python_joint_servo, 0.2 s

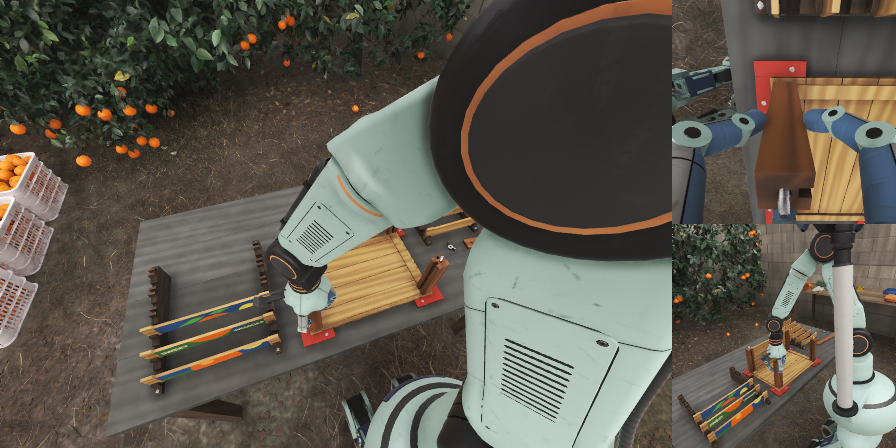R joints -31 10 135 -9 28 68, 267 171 131, 0 0 -100, 87 -49 0, 34, tips 0 -25 146, 23 13 146, -21 12 146. Torso joints 277. Base. Head -18 52. Camera 44 186 721, 59 -20 -79, -32 -95 0
arm.servo_j([-0.546, 0.176, 2.364, -0.151, 0.491, 1.191])
arm.gripper.move(0.034)
arm.move_thumb(0.000, -0.025, 0.146)
arm.move_index(0.023, 0.013, 0.146)
arm.move_middle(-0.021, 0.012, 0.146)
torso.move(0.277)
base.move(0.000, 0.000, 0.000)
head.move(-0.322, 0.905)

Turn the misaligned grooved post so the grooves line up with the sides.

arm.servo_j([-0.547, 0.186, 2.367, -0.155, 0.479, 1.187])
arm.gripper.move(0.019)
arm.move_thumb(0.000, -0.021, 0.145)
arm.move_index(0.019, 0.009, 0.144)
arm.move_middle(-0.017, 0.010, 0.145)
head.move(-0.321, 0.905)
